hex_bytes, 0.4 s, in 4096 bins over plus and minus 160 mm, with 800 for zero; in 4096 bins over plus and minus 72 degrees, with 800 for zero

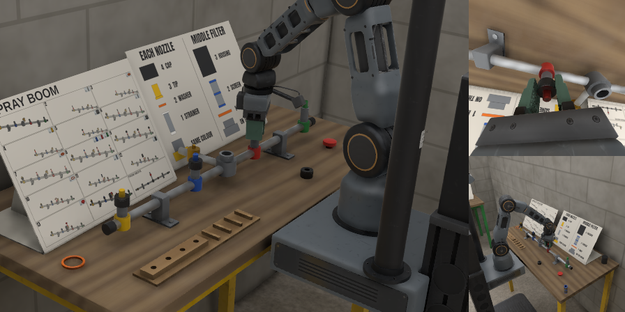R 87 702 1724, 0 100 0, -16 0 -99, 29. Base. Camera 798, 2 41 91, 100 -5 0

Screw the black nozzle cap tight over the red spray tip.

80A8038037FA803A35FFF800800800
